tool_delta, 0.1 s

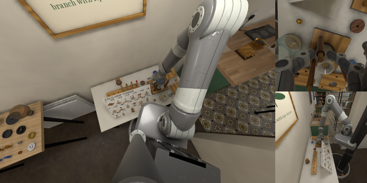R 191 824 394, 0 100 1, -55 -1 84, 27, tips 0 -26 175, 30 102 173, 0 24 178, -30 102 172. Base. Head 17 69. Camera 995, 0 93 36, 100 0 0

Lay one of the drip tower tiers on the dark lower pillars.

R499500472500500500504t500499500i500517489m500502500r500515490 B500500500 E499500
